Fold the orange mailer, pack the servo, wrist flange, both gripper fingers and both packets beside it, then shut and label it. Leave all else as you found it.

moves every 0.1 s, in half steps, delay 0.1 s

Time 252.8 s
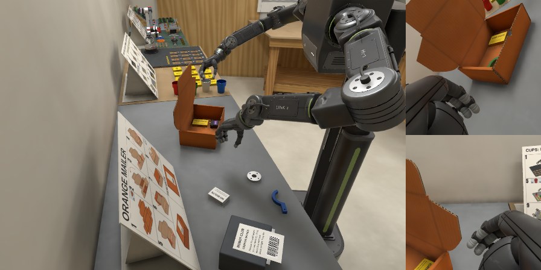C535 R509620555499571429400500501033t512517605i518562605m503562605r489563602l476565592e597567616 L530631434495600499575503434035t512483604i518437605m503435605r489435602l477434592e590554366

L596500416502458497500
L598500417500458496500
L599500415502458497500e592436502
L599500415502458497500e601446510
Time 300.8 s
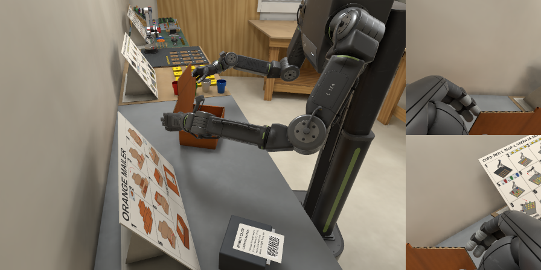C535 R494621542457542420412499547024t513522605i518558605m503559605r489559602l476561592e608616567 L478621464491542590600501510023t513477604i517442605m503441605r490441603l477439592e574597398

R502500497500502500500
Rt500503500i500498500m500497500r500498500l500497500 Lt500499501i500503500m500503500r500504500l500503500
R503498499t500505500i500496500m500495500r500496500l500494500 Lt500497500i500505500m500505500r500506500l500505500
Rt500505500i500496500m500495500r500496500 Lt500496500m500505500r500506500l500505500
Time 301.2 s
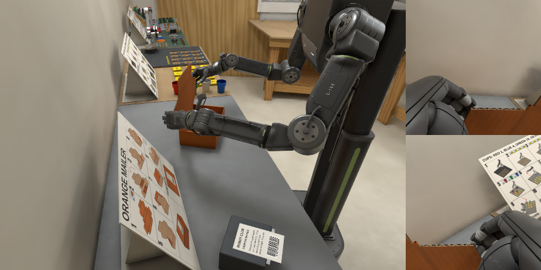C535 R494621540455542421413499549025t512521605i518558605m503558605r489559602l476560592e608617564 L479621466489542590599501512024t513479604i517443605m503442605r490442603l477440592e574597398

Rt500505500i500496500m500495500r500496500l501495500 Lt500495500i500505500m500505500r500506499l500505500
Rt500505500i500496500m500495500r500496500l501495500 Li500505500m500505500r500506499l500505500
Rt500505500i500496500m500495500r500496500l500495500 Lt500496500i500505500m500505500r500506500l500505500
Rt500505500i500495500m500495500r500496500l500495500 Lt500496500i500505500m500505500r500505500l500505500
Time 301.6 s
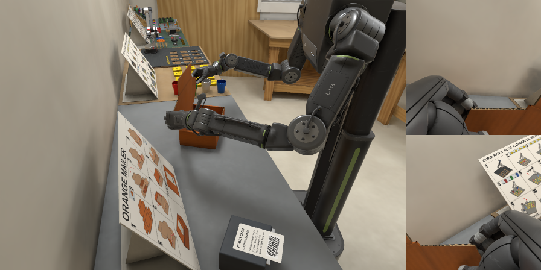C535 R494621540455542421413499549012t513527605i518553605m503551605r489554602l477553592e608617563 L479621466489542590599501512012t513474605i517449605m503449605r490450602l477447592e574597398

Rt500505500i500495500m500495500r500496500l500495500 Lt500495500i500505500m500505500r500499500l500505500
Rt500505500i500495500m500495500r500496500l500495500 Lt500495500i500505500m500505500l500505500
Rt500501500i500495500m500499500r500496500l500496500 Lt500499500m500501500r500501500l500506500
Ri500495500r500501500l500497500 Lt501489495i500506497m500503498r500502499
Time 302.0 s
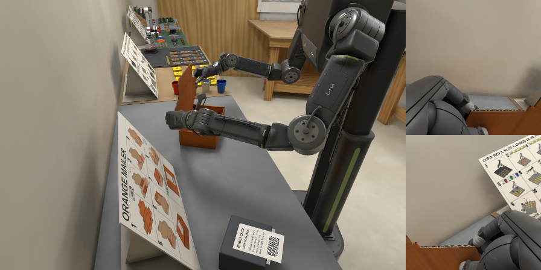C535 R494621540455542421413499549002t513532605i518547605m503546606r489549602l477547592e608617564 L479621466489542590599501511002t513469605i518455606m503454606r490451602l477453592e574597398

Rt501510497i500497499m500497499r500499500l500496500 L502498501t503477489i499511494m501506496r500503499
Rt502522491i499492496m500493497r501498499 Lt504470484i499514492m501508495r501505498
Rt504531484i499487492m501490495r501496498 Lt504473486r501504498
R504500500500502500500t504531482i499484491m501489494r501495498 L505498499500498500500t504473486i499515493m500509496l500501500
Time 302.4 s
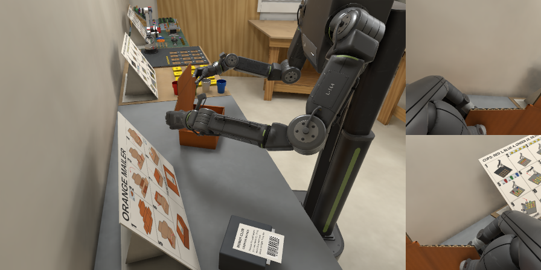C535 R494621540455542421413499549000t513534605i518545605m503546606r489549602l476542592e608617564 L479621466489542590599501511000t513466603i517457605m504455605r490453602l477457592e574597398

R516500496500510500500t504530484e518506485 L517500499500490500500
R530500490500518500500t504529484m500488494r500496499e536510468 L534500502500482500500i499516492r500503499
R539500482500524500500e547512449 L544498508500476500500m501509495
R539502475500528500500e549512427 L547498515502472501500
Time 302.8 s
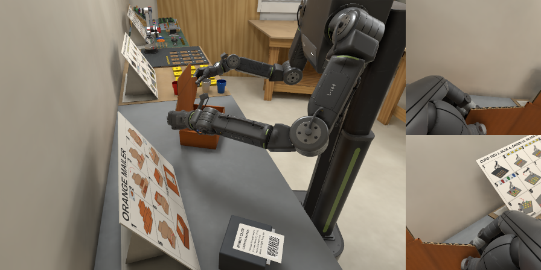C535 R496621539451542424415499553000t512535604i517545605m502546606r490548602l477541592e611618561 L481621466484542589599501517000t513466603i519457605m503455605r490453602l477458592e577598396

R534502467498534499500e545510403 L545498523502468501500
R527502463497534501500e538506392 L540500527503466499500
R516506470497524501500e525502424 L527502521503474499500
R507510481e511500467 Lt503480490i498513494m500507496l501500500
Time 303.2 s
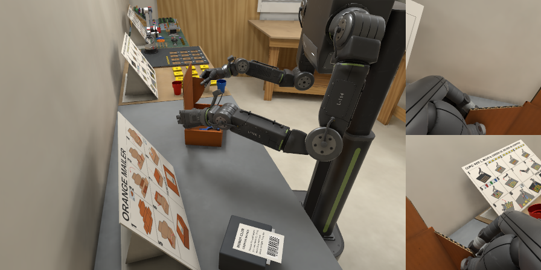C535 R502621536437542435428498569000t513535604i516546605m501544605r490545601l477541592e620620547 L488621467468542585594502534000t513465603i518456605m504455605r490453602l476459592e592610407

R501510487498502499500e503500495 L511500516t501493498i499504499m500503499r500501500
R499510490t502529484i500481491r500498500 L516500519t500501500i501500500m500499500r500499500l500499500
L521500522t500502500i501499500r500498500l500498500
L522500525t501500500i500502499m500501500r500499500l501499500
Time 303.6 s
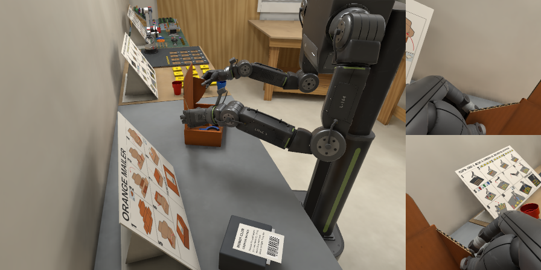C535 R503621535433542439432498573000t514535604i517546605m501545605r490544601l477541592e621620542 L490621468463542583592502540000t512466604i518454606m504453605r490453602l476459592e597614412

Rt501529484r501498499 L522498530t501500500i500502499m500501500r500499500l501499500
R500504496 L522500530t500502500i500499499m500497500r500497500l501498500
Ri498484492 L521498531t500510500i500490499m500491500r500492500l502484500
L516498531t500505501i499495500m500496500r500498500l503488500
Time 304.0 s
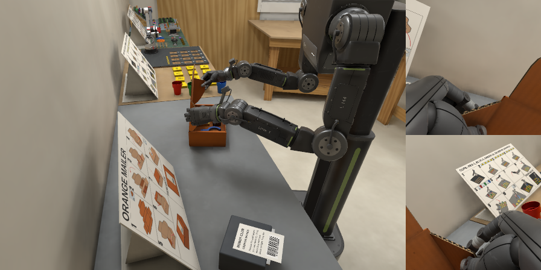C535 R502622534433541438431498573000t513535604i518544605m501544605r490544601l477541592e621620542 L494621472463542583592502540002t513468604i519453605m504453605r490451602l475456592e600616416

L513500529t500507500i499493500m500494500r500495500l504487499
L509500527t500504500
L508500526t500508500i500493500m500493500r500491500l500493500
L506500520500502500500t500503501i500498501m500498500r500497500l498500500
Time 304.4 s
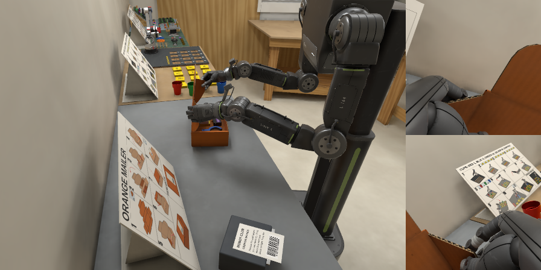C535 R502622534434541438431498573000t513534604i519544604m501544605r490544601l477541592e621620543 L496621477463542583592502540018t513476604i518445605m504445605r489442602l479440591e602617420

L502500497500514500500t500506501i500494501m500494500r500493500l498497500
L500500469500526500500t500502500i500498500m499497499r500498500l499499500
L491500453500538500500t500506499i500493499m499493499r500494500l500494500
Rm503489494 L484500446500540500500t500501500i500499500m499500500r500502500l500499500
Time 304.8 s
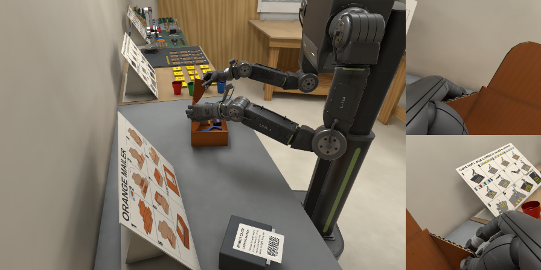C535 R502622534433541438431499573000t513534604i519544604m501544605r490544601l477541592e621620543 L497621477469542586594502533031t512482605i518439606m504438605r489435602l477437592e599615414

L478498451503536499500t500505500i500495500m500497500r500499500l500496500
L476500455501528498500
L476500459501522498500e430408439
L466502456503522499500e456460485
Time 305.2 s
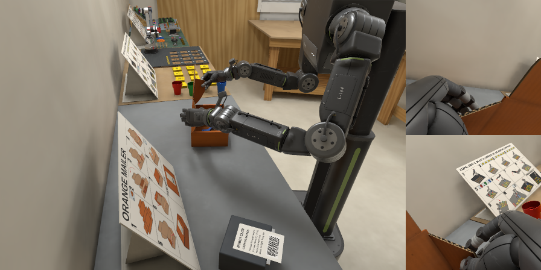C535 R502622534434542438431498573000t513534604i519544604m501544605r490544601l477541592e621620543 L494621470490541591599501511039t512486605i518435605m503435605r489433602l477432592e583597391

L459498456509530501500
L453496458515536502500
Rt500530483m503488493r500497498 L453494458518538504500
L454494472515530502500
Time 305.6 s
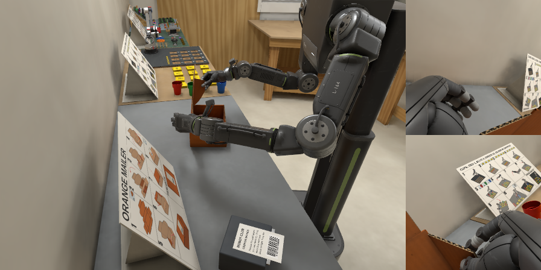C535 R502622533434541438431498572000t513534604i519544604m501544605r490544601l477541592e621620543 L488622462506537593600501494042t512489605i518433605m503434605r489433602l477432592e577595393

Rm502489494 L455496494
Rm500492496 L454496510502506501500
L453496516
L468498530
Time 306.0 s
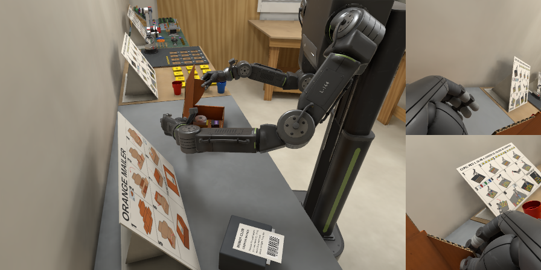C535 R502622533434542438431499572000t513534604i519544604m505544605r490544601l477541592e621620543 L479621459518530594598503480043t512489605i518433605m503434605r489433602l477432592e566595403

L490500548t501498500
L516500554
L533500546
L540498538
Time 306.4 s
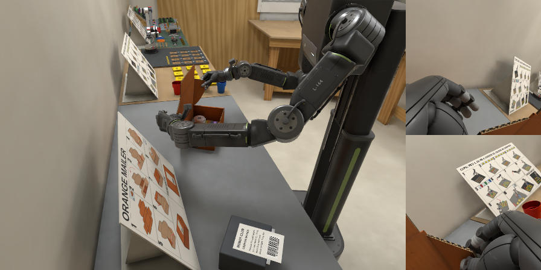C535 R502622533434542438431499572000t513534604i519544604m504545605r490544601l477541592e621620543 L476621466518531593598503480042t513488604i518433605m503434605r489433602l477432592e563596408

L538500537r500501500l500501500e524508484
L532500540t499500500i500501500m500501500
L524500541m501500500
L517500538t500498500r500503500l500502500
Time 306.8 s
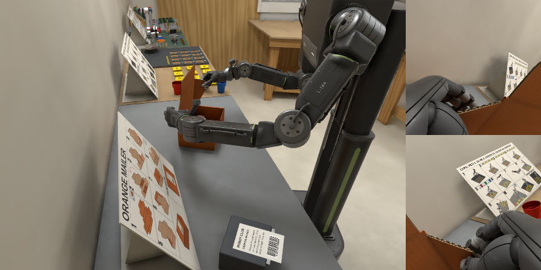C535 R502622533434542438431499572000t513535604i519544604m504545605r490545601l477541592e621620543 L482621473518531593598503481041t513487604i518434605m503434605r489433602l477432592e567598405

L511498535t500491499i500504500m500502500r500505500l500504500
L506498532t500498500i500503500r500502500l500503500
L504498528t500498500i500504500m500504500r500503500l500503500
L501498526t500498500i500505500m500504500r500504500l500504500
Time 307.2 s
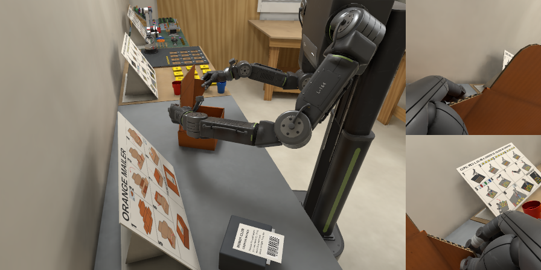C535 R502622533434542438431499572000t513535604i519544604m504545605r490544601l477541592e621620543 L485621479518531593598503481033t513482604i518437605m503435605r489437602l477436592e568599406

L501498522t500501500m500504500
L499500518i500505500m500504500r500505500l500504500
L499500518m500504500r500501500l500504500
L499500518m500504500l501500500
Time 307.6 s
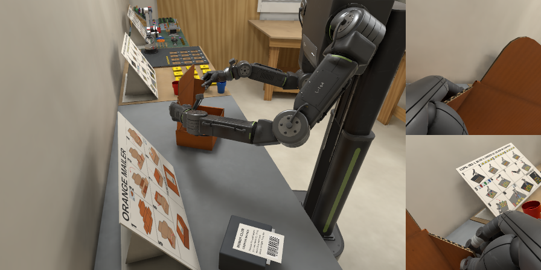C535 R502622534434542438431499573000t513535604i519544605m504545605r490544601l477541592e621620543 L484621482518531593598503481029t513483604i518442605m503440605r489440602l476439592e567599408

L499500521i499500500m500502500
Lt501487498i499507498m500502499r500502499l500501500
L501500514t502475493i499513496m500505498r500504499l500501500
L500500512t503470489i500518494m500509497r501505499l500502500
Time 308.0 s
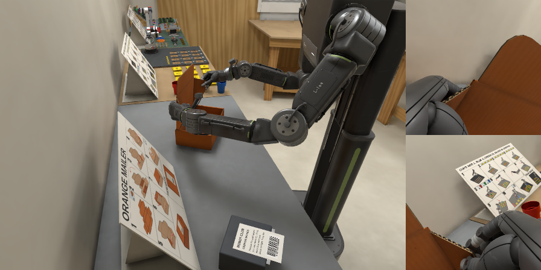C535 R502622534433542438431499573000t514535604i520545605m504545605r490543600l477541592e622620543 L483621484517531594598503481026t513481604i517443605m503442605r489441602l477440592e566599409

L500500512t502482493i500518494m500509497r501506499l500502500
L502500513t500491497i499520493m501512496r501506498
L502498513t499498500i499520492m501512496r500506498l500502500
Lt499497500i499521492m500512496
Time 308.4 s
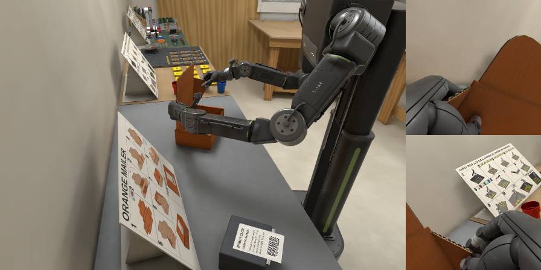C535 R502622534433542438432499573000t514535604i520545605m504544605r490543600l477541592e622620543 L482621484516531594598503482000t515457597i517447605m503445604r490444602l477442592e566599410

Ri497482492m500491496 Ll500502500
L505504510t499496499r500505499l500502500
L506512509
Rt500529484i499483492 Li504521491l500502500
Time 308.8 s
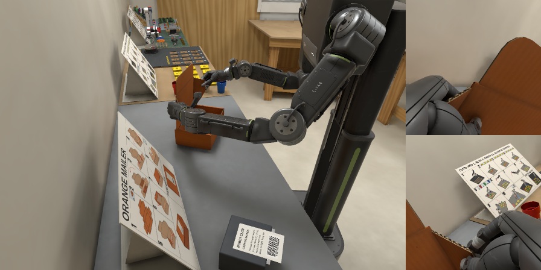C535 R502622534433542438432498573000t514535604i517545605m504545605r490543600l477541592e622620543 L482621484516531594598504482000t513459599i513448605m502447605r489446601l477444592e565599410

L507510511t499496499m501511495r501505498
hold
hold
R501502498 Lt499496498i503522490m502511494r500505498
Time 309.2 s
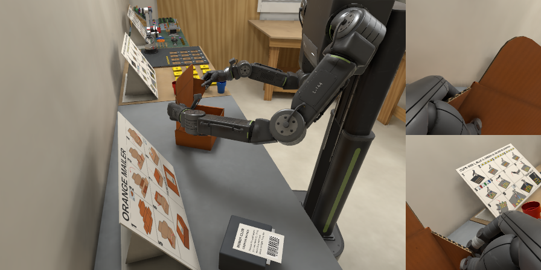C535 R502622534433542438432498573000t514535604i518545605m504545605r490543600l477541592e621620543 L482621484515530594598505483000t513459599i513449605m502448605r490447601l477445592e566600411

R502498497t499523489i498487494m500493497e498502508
R507498488500504500500t499508497i499495498m500498499r500499500e505500491 Lt499497498i502521490
R514500478499508502500t500499500i501501500m500501500r500501500l500501500e514498469 Lt499497499i499520491
R516502470501510503500t501499500i501501500m500501500r500502500l500502500e519494453
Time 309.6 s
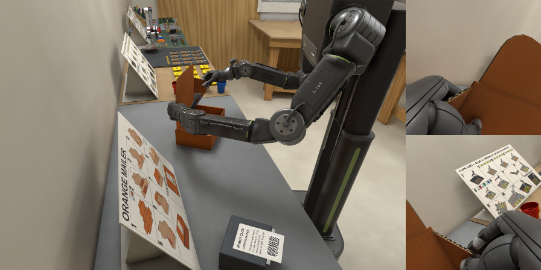C535 R503622533432542439433498574000t513534605i517546605m505545606r490543600l477541592e622620543 L482622485515531594598504482000t513460599i516449605m504448604r489447601l477445592e565599410

R516500465501508503500i501500500r500501500l500501500e518494455 Lt498497499r500504499l500502500
R512500465i500499500m500501500r500502500l500501500e513494468
R508500467t499500499i501500499m500502499r500503500l500503500e506496478 Li502521490r501505499l500501500
R504500467t498494499i500506499m500508499r500509501l500513500e501498487
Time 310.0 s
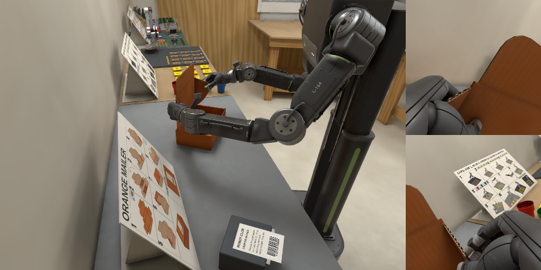C535 R506622528429541443437497577009t515529605i518551607m505549606r490545600l477543592e626619535 L482621485516531594598504482000t512460600i514450605m504449604r489448601l477446592e565599411

R500500465t498500498i500498498m499502499r500504501l500505500e497498489
R499500467t498496498i500502498m499505500r500508501l500509500e495500492 Lt500497499i497518492m499511495r500506498l500501500
R497500470t498498499m499502500r500506501l500506500e492500493
R495500474t498495498i500503498m500506500r500509501l501508500e490502497
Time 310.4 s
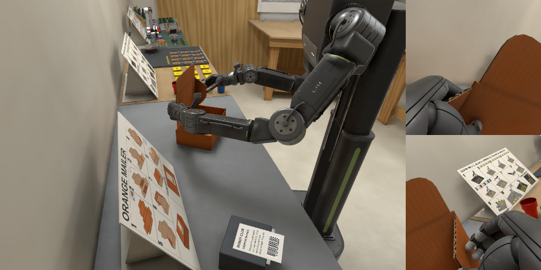C535 R506622523429541443437497577021t513522604i518558605m504554605r490553601l477553592e626618532 L482622485516532594598504482000t512461600i518451605m503450604r490449601l477447592e565599410

R493500477t499496500m500504500r500505501l500506500e489502498 Li499518491m501509495l500503499
R495500478t500496501i500506500m500505500r500505500l500506500e490502501
R495500485499498502500t501497501i500506501m500505500r500504500l500506500e491504515
R507498511499488502500i500506501r500504500e494510583 L506504506t500493497i494512494r501505498l500501500
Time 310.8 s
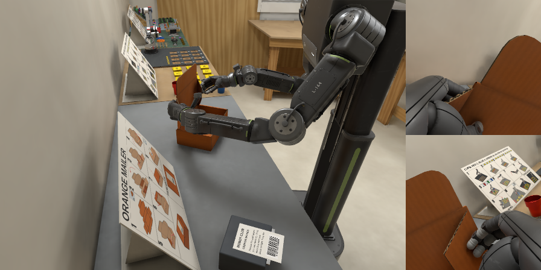C535 R505622519429541443436497577030t512518604i518561604m504560605r490561602l477562592e625618531 L482622485516532593598504482000t513463601i524453604m504451603r489450601l477448591e565599410

R517498538500474500500t500497500i500506501m500503500r500503500l500504500e492506659
R518500558501464498500t500497500i500507501m500503500r500503500l500503500e485492706 Lt501493497i494513494l501501500
R510500565501458498500t500497500i500507501r500503500l500503500 Li496516492
R499500563500458500500t500497500i500506500m500503500r500503500l500503500
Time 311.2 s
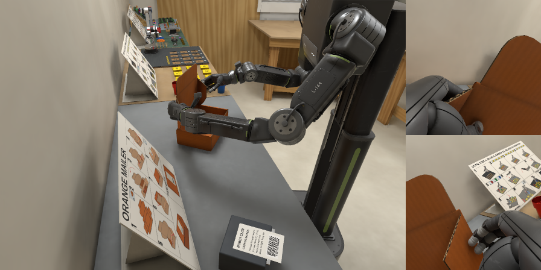C535 R508622524438541433426497567039t512514604i517568605m504564605r490565602l477567592e624619553 L482622485516532593598504481000t513463601i520452604m504451603r490450601l477448592e565599411

R491498560498458503500i500499500l500502500
R484498561494458506500i500496500 Li493513494
R479498565490458508500
R476498567489460510500t501505500 Li494515492
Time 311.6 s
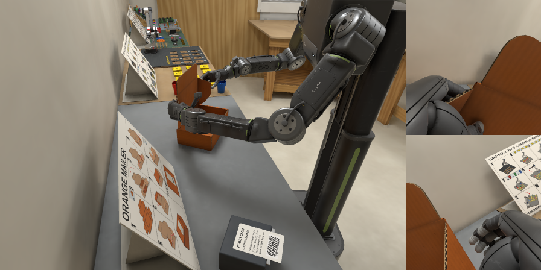C535 R507622533457538418411496545047t512508604i517568605m503567605r490567602l477569592e616608586 L482622486516532593598504481000t513463601i520452604m504451603r490451601l478448592e565599410

R476498574489464510500t501506500i500499500 Li499517491
R483498562t501507500
R493498542496490502500t501508500
R502498515t500503500
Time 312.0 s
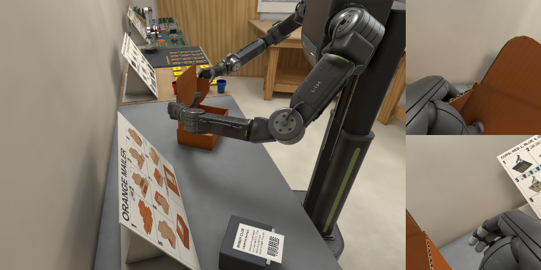C535 R503622544472531409404493527041t513513604i517567605m503567605r490567602l477569592e599584608 L482622486516532593598504481000t513463601i514453604m504452603r490451601l478449592e565599411

Rt499499500
Rt499497500 Li502518491l499501500
hold
R499500497
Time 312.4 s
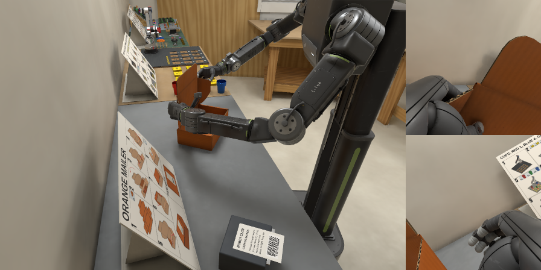C535 R503621545473530409404493526041t513513604i517567605m503567605r490567602l477569592e598581610 L482622486516532593598504481000t513463601i517453604m504452603r490451601l477449592e565599411

R488500477501506498500 Li498515493l500502500
R474498451499512495500
R479498438499512495500 Lt500490496i496511494m500505497l501502499
R495498439499508495500i500499500m500499500r500499500l500499500 Li494508496m500504498l501502499
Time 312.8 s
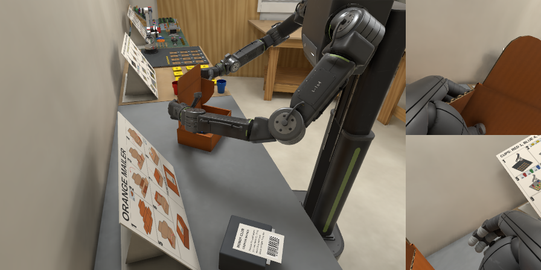C535 R500622540470531410405495530042t513512604i517567605m503567605r490567602l477569592e598585607 L482622486517533593598503481000t514466602i523456603m504454602r490452600l477450592e565599410

R503498445 Lt500488495i495509495
R503498448t500502500i500499500m500498500r500498500 Li498512494l501501500
R496500453t501504500i500498500r500498500l500498500 Lt501489496i498513493r500503499
R494500456t501511498i500494499m500497499r500496500l500496500
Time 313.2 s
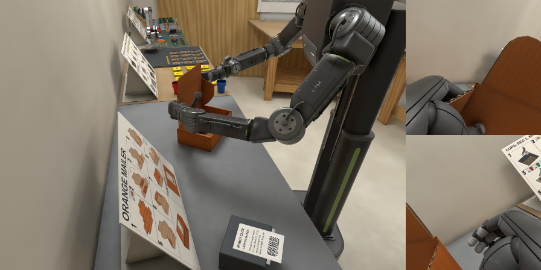C535 R500621530468531410405497532040t512513604i517566605m504565605r490566602l477568592e600596598 L482622486517532593598504480000t513465601i520455603m504453602r490452600l478450592e565599411

R490498463t502520496i500489499m500494499 Li497511494l501502499
R486498468i500491499m500495499r500495500l500495500
R485498475t502508499i500496500m500496500r500496500l500496500e483512478
R486498480t501497501i500500501r500493500l500493500e484508483
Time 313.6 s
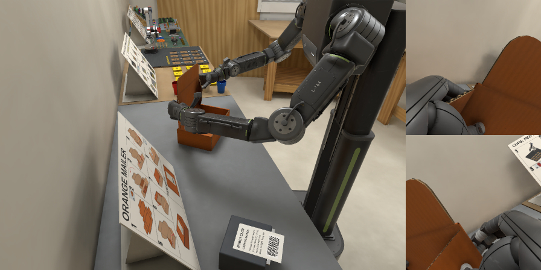C535 R498621524468531410405497532015t512530601i517556604m504560604r490561602l477563592e599601593 L482622486517532593598504481000t513464601i521454604m504453603r490452601l478450591e565599411

R489498487t501497502m500498500r500494500l500494500e487504487 Lt500491496i496514493l501501500
R490498489i500499500m500498500r500495500l500495500e487504490
R490498489t501502500m500498500e489504491
R492498490t501505499i500497499m500497500r500498500l500498500e489504491
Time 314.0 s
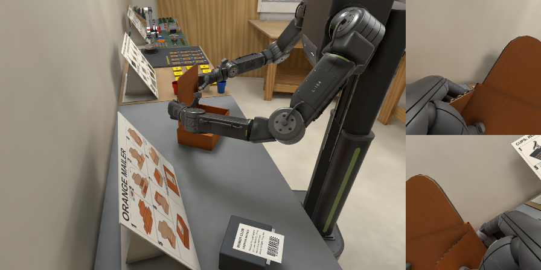C535 R496621522468531410405497532019t512525603i517556605m504557605r490554602l477556592e597602590 L482622486517532593598504481000t513464601i522454604m504453603r490452601l478450591e565599411

R492498493t501507499i500497499l500498500e491502492
R495498497t501507499i500497500m500498500r500499500e491500495
R496498500t502508498i500497499m500498499r500498500l500498500e492500498
R496498500t502508497i500496499m500497499r500498500e493500500 Lt501491496l502502499
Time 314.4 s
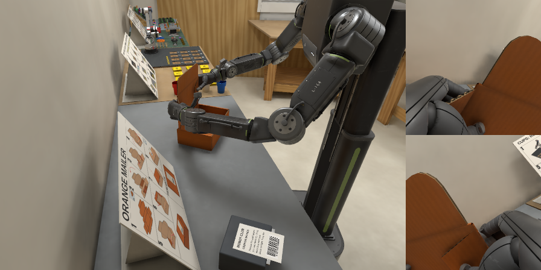C535 R495621521468531410405497532012t512529603i517552604m504555604r490552602l477554592e595603589 L482622486517532593598504481000t514464601i522454604m504453603r490452601l479450591e565599411

R496498500t502509497i500496499m500497499r500498500l500498500e493498500
R496498500t502509498e494498499 Li494515492l501501499
Rt502509497i500497499m500498500e494498499
Rt502510497i500495499m500497500r500498500l500499500 Ll500499500
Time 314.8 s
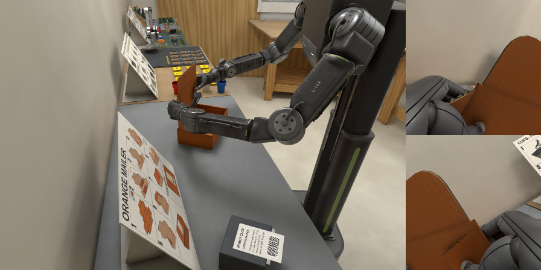C535 R494621521468531410405497532005t513532602i517550604m504551603r490550602l477552592e595602589 L482622486516532593598504481000t514464601i522454604m504452603r490452601l480450591e565599410

Rt502511496i500494499l500499500
Rt502513495i500493498m500497499r500498500l500498500
Rt502515494i499492497m500497499r500497499l500498500 Lm500505498l497498501
Rt503516493i499491497m500496499r500496499l500498500
Rt503518493
Rt503519492i500490497m500496499 Li495516491l500501500
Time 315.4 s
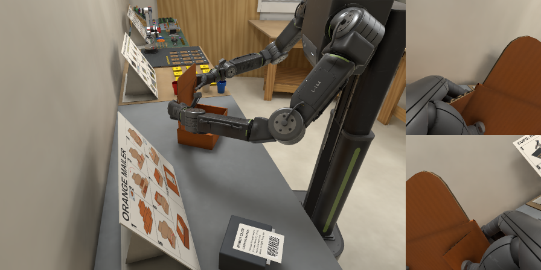C535 R494621521468531410405497532003t512533602i517548604m504549604r489549602l477549592e595602589 L482622486516532593598504482000t514464601i521454604m504452603r490452601l477448592e565599410

R499498495500496500500t504521491i500489496m500495499r501496498l501498499 L511502497504500498500
R496498491499490502500t504522489m500495498 L516502493504498498500
R495498490499486502500t504523489i499488495 L518502490504496498500
R494498491502484501500t504524488r500497499l500499500 L520502491503496499500t501492497i497517491l500501500
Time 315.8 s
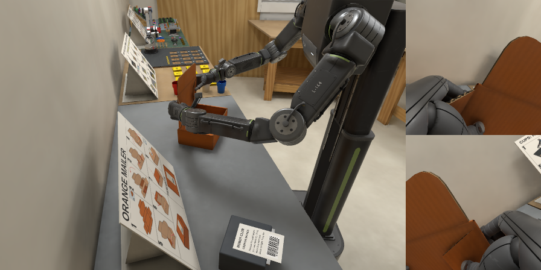C535 R494621521470531410405497530003t512533603i518548604m503548604r490548602l477548592e593601591 L483622485515532594598504483000t514464601i520453604m503452603r490452601l477449592e566599410

R494498491502484501500t504525487i499487494m501495498 L519500493501494498500
R494500491500484500500 L519500493501494498500
R494500491500482500500t505526486i500486493 L520500491504494498500
R494498491500482500500 L521500492503496499500m501506497l500501500
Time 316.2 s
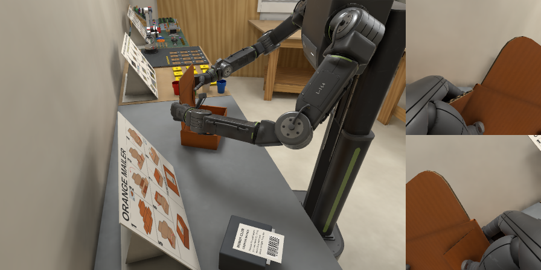C535 R492621520479530407402496521002t512533603i517548604m504548604r490548602l477548592e584591596 L484621483510532594599504488000t513464601i517453604m503452603r490452601l477450592e569600406

R492498493503484499500 L520500494503496499500
R494498494503484499500 L519498493503496499500
R496502495502488501500 Lt501492497m500505497r500503499l500502500
R499506497 Lt501494498i500515493
